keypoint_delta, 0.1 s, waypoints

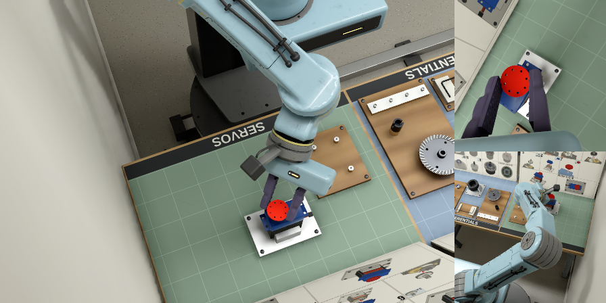R 35 862 308, -29 73 -62, -88 6 47, 32. Camera 965, -3 91 42, 100 4 0

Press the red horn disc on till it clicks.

R501502501471502515527498485
